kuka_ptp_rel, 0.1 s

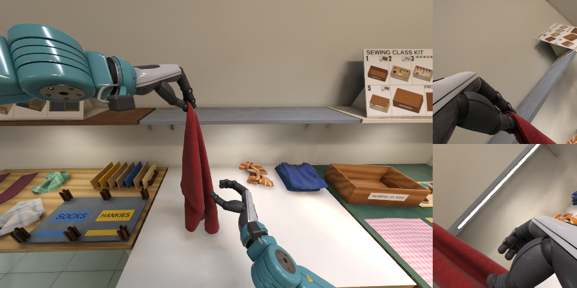R joints 31 26 -56 128 -34 -56 149, 495 -8 1041, 56 83 0, 83 -56 0, 36, tips 15 21 124, 21 72 125, 4 72 125. L joints 142 48 -105 115 66 -32 60, 533 69 1286, 51 -39 -77, -61 46 -64, 0, tips 16 -43 125, 22 -53 126, 3 -46 125. Torso joints 283. Base. Head 0 28. Camera 169 0 1367, 89 0 -46, 0 -100 0

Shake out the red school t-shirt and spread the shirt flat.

R: GRIP(35.7)
